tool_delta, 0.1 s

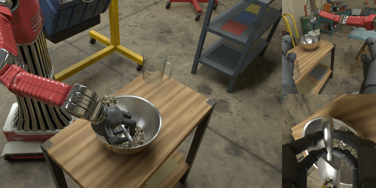R -12 649 497, 50 83 25, -76 56 -34, 13, tips 18 -15 144, 18 13 144, -18 12 144, -18 -10 143. L -115 412 1259, -18 7 -98, -98 0 18, 126, tips 18 74 147, 18 -74 147, -18 -74 147, -18 74 147. Camera 828, 4 69 72, 100 -6 0

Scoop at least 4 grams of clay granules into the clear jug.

R500500500500500500487t500529484i500457470m500458468r500538471 L500500500
